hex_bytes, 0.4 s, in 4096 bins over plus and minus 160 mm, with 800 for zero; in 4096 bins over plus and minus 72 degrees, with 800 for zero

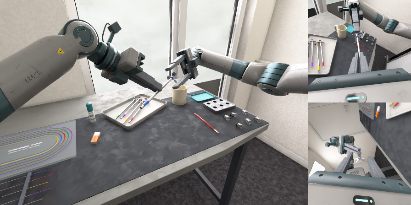R 66 185 559, -54 14 -83, 37 93 -8, 63. L 3 189 473, 66 61 43, 73 -41 -55, 7. Camera 409, -1 46 89, 100 3 0

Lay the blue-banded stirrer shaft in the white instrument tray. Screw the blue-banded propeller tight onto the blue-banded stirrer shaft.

7FF8037F77FF7FC7B5824800800800800800800FFF
